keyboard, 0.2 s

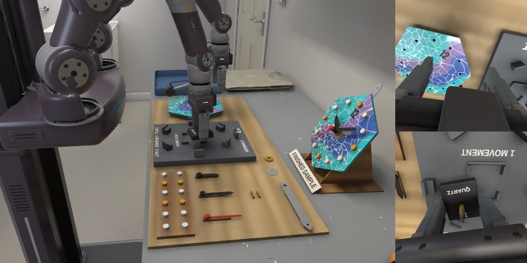R 10 443 875, 1 100 -1, -31 1 95, 55. L 79 390 1147, 0 100 0, 12 0 -99, 94. Base. Camera 530, 0 46 89, 100 0 0

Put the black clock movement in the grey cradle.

R> a15 f5 w29 e8 x10
